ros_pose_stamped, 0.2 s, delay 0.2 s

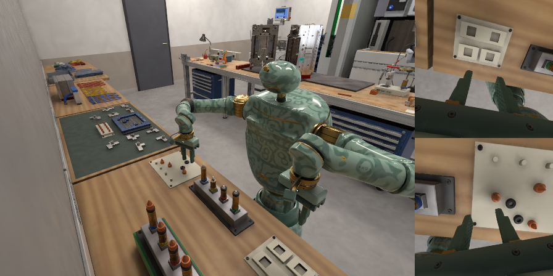R 447 -228 100, 1 1 -100, 33 -94 0, 40. L 424 339 209, 0 -1 -100, 1 -100 1, 40. Base. Camera 865 565 700, -49 -73 -48, -82 57 -2
right_pose: {position: {x: 0.4468, y: -0.2280, z: 0.0995}, orientation: {x: -0.985, y: -0.170, z: -0.004, w: 0.003}}
right_gripper: {position: 0.0400}
left_pose: {position: {x: 0.4237, y: 0.3390, z: 0.2087}, orientation: {x: 1.000, y: 0.004, z: -0.001, w: 0.005}}
left_gripper: {position: 0.0403}
base: {forward: 0.0000, left: 0.0000, turn_left: 0.000}

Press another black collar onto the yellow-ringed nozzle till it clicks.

right_pose: {position: {x: 0.4475, y: -0.2921, z: 0.0429}, orientation: {x: -0.977, y: -0.213, z: -0.003, w: 0.001}}
left_pose: {position: {x: 0.4238, y: 0.3393, z: 0.2086}, orientation: {x: 1.000, y: 0.004, z: -0.001, w: 0.005}}
base: {forward: 0.0001, left: 0.0000, turn_left: 0.000}
